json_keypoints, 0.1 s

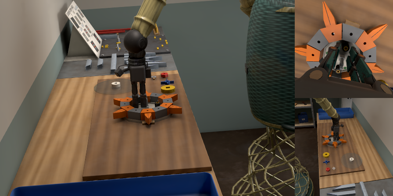R 613 124 65, 1 0 -100, 11 -99 0, 28. Camera 440 1735 704, 8 -93 -36, -100 -6 -6
{"arm": {"points": [612.1, 123.8, 184.9, 610.4, 148.1, 65.0, 615.8, 100.5, 64.8]}}

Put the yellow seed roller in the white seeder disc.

{"arm": {"points": [610.0, 119.9, 215.4, 608.4, 144.1, 95.4, 613.7, 96.4, 95.3]}}
